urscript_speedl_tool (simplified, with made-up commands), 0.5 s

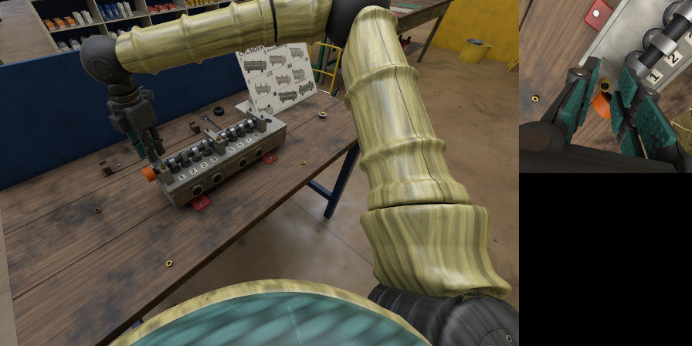R -296 393 453, -1 100 1, 89 1 -45, 24. Base. Camera 570, 0 73 68, 100 0 0

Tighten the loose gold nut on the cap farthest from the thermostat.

speedl(in_tool([0.000, 0.001, 0.000, 0.00, 0.00, -1.99]), a=5)
rq_move(200)
set_base([0.000, 0.000, 0.000])
